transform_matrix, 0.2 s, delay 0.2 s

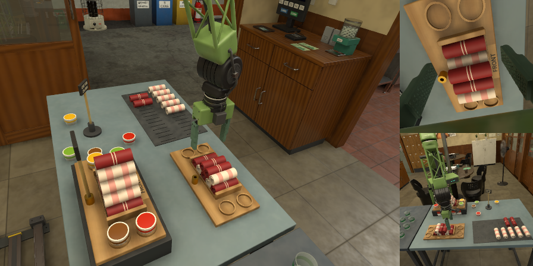R 813 -135 105, 0 0 -100, 87 -49 0, 93. Base. Camera 255 -402 595, 70 38 -60, 53 -84 9
matrix: 0.489 0.872 0.001 0.813 0.872 -0.489 0.002 -0.135 0.002 0.000 -1.000 0.105; gripper: 0.093
base: 0.000 0.000 0.000

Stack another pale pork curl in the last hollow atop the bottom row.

matrix: 0.480 0.877 -0.001 0.873 0.877 -0.480 0.002 -0.052 0.001 -0.001 -1.000 0.107
